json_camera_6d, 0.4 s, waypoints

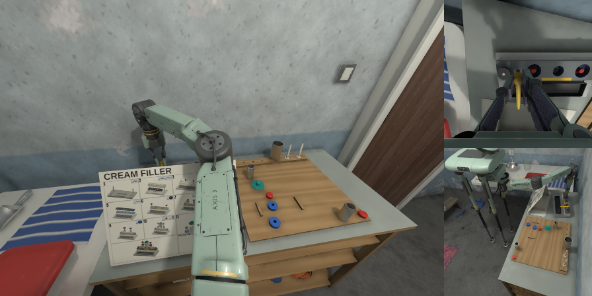R -286 61 718, 2 84 55, 95 -19 26, 15. Base. Head -9 34. Camera 1362, 0 -83 -55
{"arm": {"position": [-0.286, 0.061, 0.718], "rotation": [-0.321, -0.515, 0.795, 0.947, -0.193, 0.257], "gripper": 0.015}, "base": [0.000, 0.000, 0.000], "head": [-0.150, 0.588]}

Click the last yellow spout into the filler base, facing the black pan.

{"arm": {"position": [-0.286, 0.065, 0.722], "rotation": [-0.312, -0.519, 0.796, 0.949, -0.205, 0.239], "gripper": 0.000}, "base": [0.000, 0.000, 0.000], "head": [-0.150, 0.588]}
